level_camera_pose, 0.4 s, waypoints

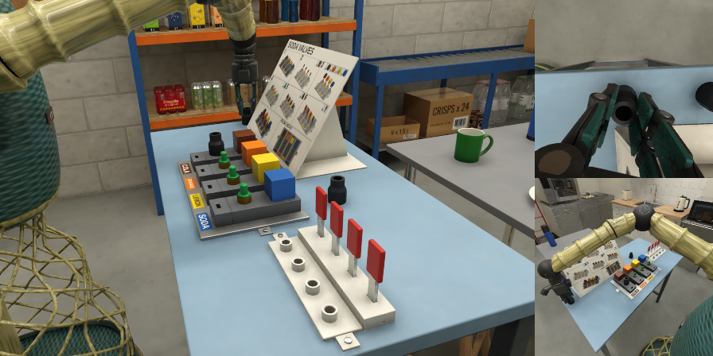R -80 351 1309, 0 100 0, 100 0 -3, 25. Base. Camera 405, -1 42 91, 100 4 0
R480588577500600500600500497025 B500500500

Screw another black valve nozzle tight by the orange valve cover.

R475578575500600500599500514000
